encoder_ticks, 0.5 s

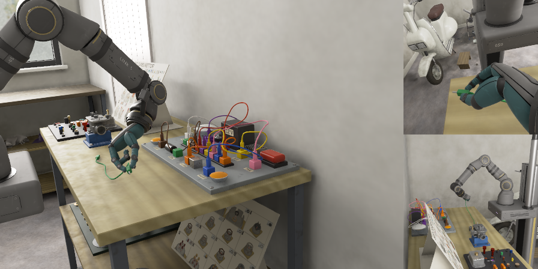R joints 24 39 24 101 -40 90 -116, 359 -155 96, -9 -79 -61, -89 34 -31, 1, tips 14 30 103, 14 49 104, 5 37 55. Torso joints 578. Base. Camera 137 -942 378, 45 85 -26, 87 -48 -6
2327,2491,2318,3197,1597,3067,723,1,14,30,103,14,49,104,5,37,55,578,0,0,2048

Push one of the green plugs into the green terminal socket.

2351,2423,2352,3112,1753,3042,818,0,14,32,103,14,46,103,5,37,55,578,0,0,2048
